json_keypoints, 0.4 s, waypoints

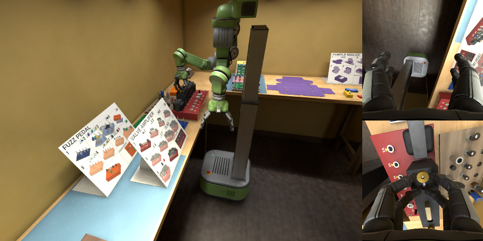R 372 105 188, -1 -3 -100, 99 -12 0, 21, tips 19 -18 147, 18 19 147, -18 12 145, -18 -11 145. L 45 574 203, 0 0 -100, 99 12 0, 126, tips 18 74 147, 18 -74 147, -18 -74 147, -18 74 147. Base. Camera -44 1382 722, 28 -81 -51, -95 -30 -4
{"right": {"points": [372.8, 109.3, 307.6, 351.9, 108.0, 187.7, 392.5, 102.9, 187.6], "thumb": [18.7, -17.8, 146.6], "index": [18.4, 19.1, 147.2], "middle": [-18.4, 11.9, 145.1], "ring": [-18.4, -10.9, 144.9]}, "left": {"points": [44.3, 573.9, 323.4, 117.1, 582.5, 203.5, -28.0, 565.5, 203.2], "thumb": [18.4, 74.0, 146.6], "index": [18.4, -74.1, 146.5], "middle": [-18.4, -74.1, 146.5], "ring": [-18.4, 74.1, 146.5]}, "base": [0.0, 0.0, 0.000]}

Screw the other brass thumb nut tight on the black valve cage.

{"right": {"points": [383.3, 112.6, 307.7, 365.2, 93.8, 187.9, 405.5, 124.6, 187.6], "thumb": [18.7, -25.1, 146.6], "index": [18.4, 25.3, 147.2], "middle": [-18.4, 19.5, 145.6], "ring": [-18.4, -18.7, 145.4]}, "left": {"points": [44.3, 573.9, 323.3, 117.0, 582.6, 203.4, -28.1, 565.6, 203.2]}}
